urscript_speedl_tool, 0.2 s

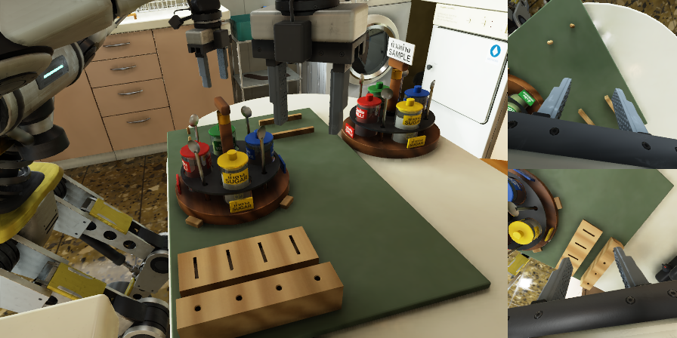R 51 167 371, 1 100 0, 85 0 -52, 60. L -116 246 826, 0 100 0, 53 0 85, 59. Base. Camera 400, -4 53 84, 100 8 0

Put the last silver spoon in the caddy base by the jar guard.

halt
